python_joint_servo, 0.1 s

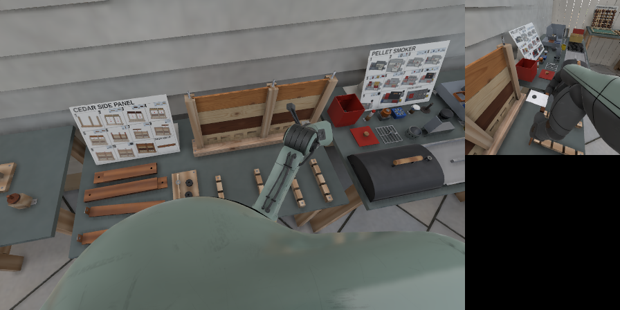R joints 53 9 113 -11 -76 59, 433 -476 1006, 51 -11 -85, -22 -98 0, 25, tips 22 26 129, 23 86 130, 8 53 76, -14 52 68. Torso joints 725. Base. Head -24 60. Camera 91 -27 1688, 46 -20 -87, -40 -92 0
arm.servo_j([0.924, 0.152, 1.979, -0.194, -1.330, 1.026])
arm.gripper.move(0.025)
arm.move_thumb(0.022, 0.026, 0.129)
arm.move_index(0.023, 0.086, 0.130)
arm.move_middle(0.008, 0.053, 0.076)
arm.move_ring(-0.014, 0.052, 0.068)
torso.move(0.725)
base.move(0.000, 0.000, 0.000)
head.move(-0.414, 1.045)

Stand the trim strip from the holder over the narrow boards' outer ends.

arm.servo_j([0.884, 0.273, 1.912, -0.217, -1.388, 1.048])
arm.gripper.move(0.010)
arm.move_thumb(0.022, 0.029, 0.128)
arm.move_index(0.023, 0.081, 0.129)
arm.move_middle(0.008, 0.054, 0.076)
